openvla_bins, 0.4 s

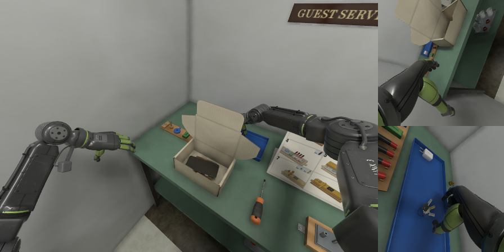R 278 25 815, 18 68 71, -47 -57 67, 40, tips 15 9 119, 15 83 119, 6 44 74, -10 40 66, -22 39 59. L -296 117 585, -8 58 81, -93 25 -27, 96, tips 15 21 118, 21 -114 119, 4 -115 120, -12 -115 117, -27 -107 100. Base. Head -12 40. Camera 1455, 0 -76 -65

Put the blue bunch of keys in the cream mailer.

129 138 134 128 128 128 71 128 132 125 129 123 126 128 128 128 128 128 128 128 128 128 128 128 128 128 128 128 255 128 128 128 128 128 128 128 128 128 128 128 128 128 128 128 128 128 128 128 128
